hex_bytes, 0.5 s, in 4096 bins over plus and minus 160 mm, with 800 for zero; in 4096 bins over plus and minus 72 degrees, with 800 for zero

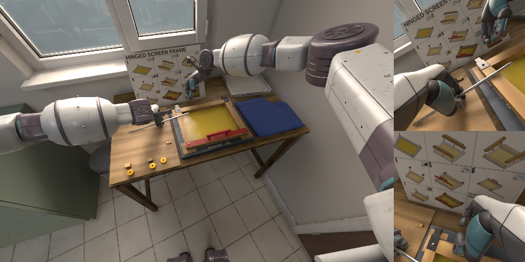R -53 565 644, -31 79 -54, -26 47 84, 8, tips 24 38 133, 26 78 136, 9 54 92. L -197 610 494, 10 99 2, 30 -1 -95, 0, tips 23 -53 151, 34 -69 155, 9 -64 152. Base. Head -8 54. Camera 641, 0 80 59, 100 0 0

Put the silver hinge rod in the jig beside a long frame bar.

800800800800800800EEF800800800800800800800800800800800800800800800D5B7F387080D8007BC801800795805800800800800800
